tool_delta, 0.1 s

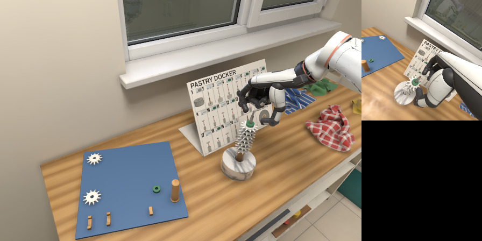R 257 479 589, -11 99 -10, -60 2 80, 32, tips 22 30 159, 22 104 161, 9 62 105, -14 57 94, -31 56 84. Base. Camera 725, 3 65 76, 100 -4 0

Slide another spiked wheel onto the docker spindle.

R538513505503500482501t500500500i500500500m500501499r500500500l500500500 B500500500
